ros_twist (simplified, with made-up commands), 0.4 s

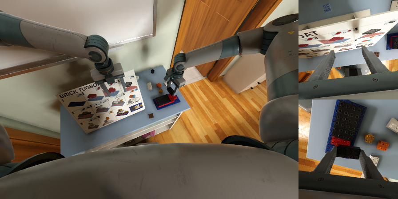R 539 -202 81, 1 0 -100, 90 43 1, 62. L 464 145 227, 0 0 -100, 29 -96 0, 77. Base. Head -5 61. Camera 122 -6 722, 49 -4 -87, -9 -100 0

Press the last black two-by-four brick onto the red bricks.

right_twist: {linear: {x: -0.045, y: -0.004, z: -0.019}, angular: {x: 0.00, y: 0.00, z: -0.24}}
right_gripper: {position: 0.052}
left_twist: {linear: {x: 0.000, y: 0.000, z: 0.000}, angular: {x: 0.00, y: 0.00, z: 0.00}}
left_gripper: {position: 0.077}
cmd_vel: {linear: {x: 0.000, y: 0.000}, angular: {z: 0.000}}
head: {pan: 0.00, tilt: 0.00}
